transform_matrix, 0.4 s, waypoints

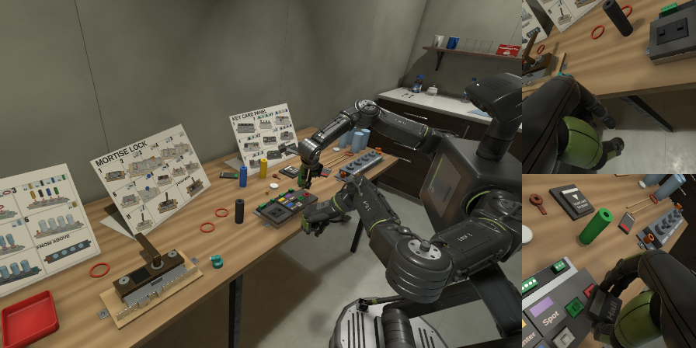R 515 -136 119, -1 0 -100, -15 -99 0, 36, tips 15 23 124, 24 73 125, 6 73 125, -10 43 56, -22 42 51. L 457 136 105, 0 0 -100, -100 1 0, 4, tips 15 -33 124, 16 -60 125, 7 -44 75, -10 -40 66, -21 -39 60. Base. Camera 486 852 703, 18 -85 -50, -97 -25 7
right matrix: 0.988 -0.154 -0.006 0.515 -0.154 -0.988 -0.004 -0.136 -0.005 0.005 -1.000 0.119; gripper: 0.036; thumb: 0.015 0.023 0.124; index: 0.024 0.073 0.125; middle: 0.006 0.073 0.125; ring: -0.010 0.043 0.056; little: -0.022 0.042 0.051
left matrix: -0.010 -1.000 -0.001 0.457 -1.000 0.010 -0.002 0.136 0.002 0.001 -1.000 0.105; gripper: 0.004; thumb: 0.015 -0.033 0.124; index: 0.016 -0.060 0.125; middle: 0.007 -0.044 0.075; ring: -0.010 -0.040 0.066; little: -0.021 -0.039 0.060
base: 0.000 0.000 0.000

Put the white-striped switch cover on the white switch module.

right matrix: 0.868 -0.496 0.003 0.528 -0.496 -0.868 0.001 -0.099 0.002 -0.002 -1.000 0.087; gripper: 0.021; thumb: 0.017 0.042 0.119; index: 0.023 0.064 0.123; middle: 0.006 0.063 0.122
left matrix: -0.009 -1.000 -0.002 0.457 -1.000 0.009 -0.002 0.136 0.002 0.002 -1.000 0.105; gripper: 0.005; index: 0.016 -0.061 0.125; little: -0.021 -0.039 0.059
